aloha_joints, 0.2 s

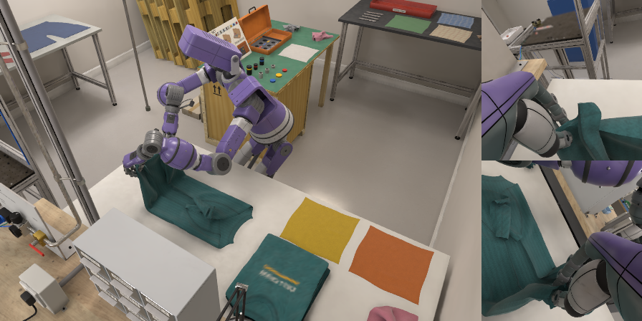R joints 96 7 -60 112 52 -92 15, 436 129 1027, 21 -9 -97, 38 93 0, 1, tips 16 41 123, 20 57 125, 4 57 125, -12 52 122. L joints 82 36 -16 85 59 -93 4, 609 257 1027, -7 -21 -98, -96 30 0, 3, tips 16 -40 123, 21 -58 125, 4 -58 125, -13 -53 122. Torso joints 412. Base. Camera 597 1457 2067, -26 -70 -67, -93 36 -2
[1.423, 0.634, -0.271, 1.478, 1.033, -1.620, 0.074, 0.03, 0.016, -0.040, 0.123, 0.021, -0.058, 0.125, 0.004, -0.058, 0.125, -0.013, -0.053, 0.122, 1.671, 0.118, -1.041, 1.951, 0.900, -1.610, 0.261, 0.01, 0.016, 0.041, 0.123, 0.020, 0.057, 0.125, 0.004, 0.057, 0.125, -0.012, 0.052, 0.122, 0.412, 0.000, 0.000, 0.000]

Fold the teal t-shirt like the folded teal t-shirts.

[1.420, 0.636, -0.268, 1.482, 1.035, -1.620, 0.074, 0.00, 0.016, -0.051, 0.118, 0.020, -0.049, 0.122, 0.004, -0.053, 0.123, -0.013, -0.054, 0.122, 1.672, 0.115, -1.043, 1.951, 0.899, -1.613, 0.264, 0.00, 0.017, 0.053, 0.118, 0.020, 0.048, 0.122, 0.004, 0.054, 0.123, -0.012, 0.053, 0.122, 0.412, -0.016, 0.022, 0.000]
